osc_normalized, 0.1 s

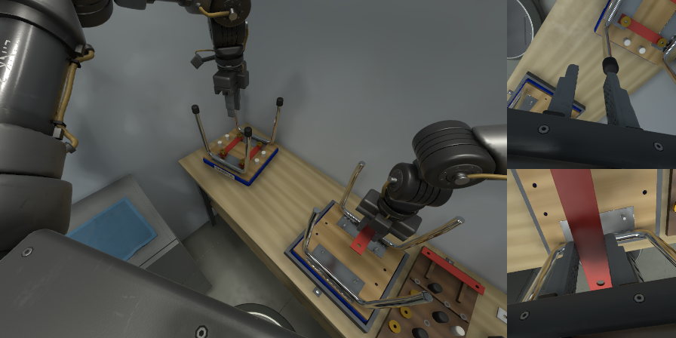R 426 -188 245, 0 -1 -100, -45 -89 1, 29. L 601 251 409, 0 -1 -100, 100 -2 0, 29. Base. Camera 123 27 752, 61 21 -76, 32 -95 0

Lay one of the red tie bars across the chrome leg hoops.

[0.037, 0.045, -0.137, 0.000, 0.000, 0.000, 1.00, 0.000, 0.000, 0.000, 0.000, 0.000, 0.000, 0.47, 0.000, 0.000, 0.000]
